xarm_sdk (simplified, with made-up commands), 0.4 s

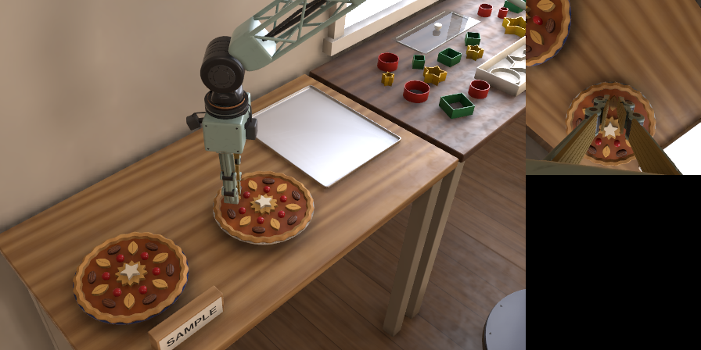R 702 -702 75, 0 0 -100, -77 -64 0, 19. Camera 1292 67 998, -49 -55 -67, -74 67 -1
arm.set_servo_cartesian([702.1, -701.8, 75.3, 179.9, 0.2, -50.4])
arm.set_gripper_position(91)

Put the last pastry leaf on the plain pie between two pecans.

arm.set_servo_cartesian([701.2, -701.0, 59.8, 179.9, 0.2, -50.5])
arm.set_gripper_position(83)
